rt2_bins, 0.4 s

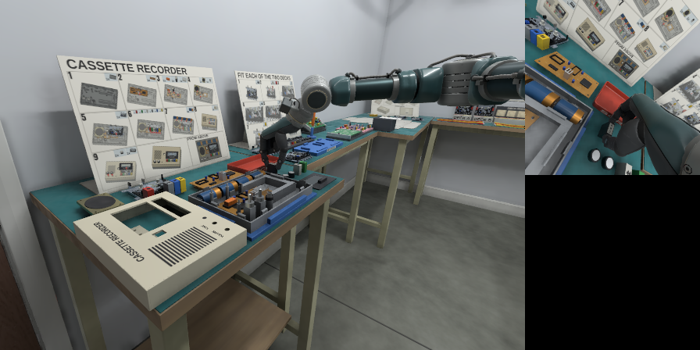R 618 -258 39, 0 1 -100, 100 8 0, 12, tips 15 28 124, 16 64 125, 6 45 63, -10 42 56, -22 42 51. Base. Camera 180 279 253, 62 -70 -34, -74 -67 3

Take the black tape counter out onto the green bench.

0 128 128 128 128 128 128 220 127 118 130 127 138 131 128 128 128 128 128 128 128 128 128 128 128 128
